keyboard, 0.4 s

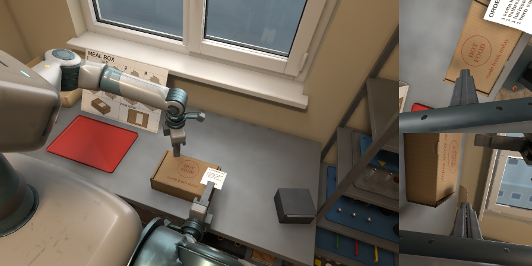R 81 827 512, 32 18 93, 6 -98 17, 0. L -45 831 656, 0 100 0, 20 0 -98, 0. Base. Camera 968, 4 73 68, 100 -5 0

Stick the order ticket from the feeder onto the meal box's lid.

R> a56 f7 w28 L> a1
